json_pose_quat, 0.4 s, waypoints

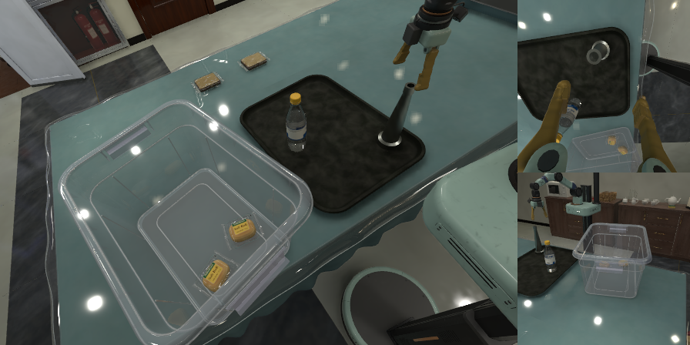R 435 -77 323, 3 1 -100, -97 23 -2, 100. Camera 21 449 756, 58 -11 -81, -38 -91 -14
{"arm": {"position": [0.435, -0.077, 0.323], "rotation": [0.014, -0.621, 0.784, -0.005], "gripper": 0.100}}

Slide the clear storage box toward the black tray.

{"arm": {"position": [0.363, 0.063, 0.380], "rotation": [0.048, -0.694, 0.718, 0.001]}}
